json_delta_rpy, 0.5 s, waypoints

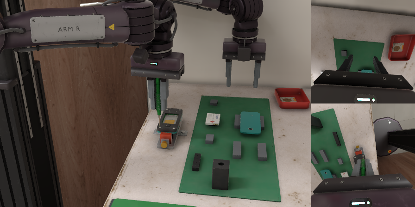R 284 -26 101, 0 0 -100, -100 10 0, 13. L 470 215 66, 0 0 -100, 100 1 0, 62. Base. Camera 465 -847 496, -20 88 -42, 98 21 -4

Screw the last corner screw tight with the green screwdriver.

{"right": {"position": {"x": -0.5, "y": -0.3, "z": -0.3}, "rotation": {"roll": 0.0, "pitch": 0.0, "yaw": 67.8}, "grip": 0.00}}
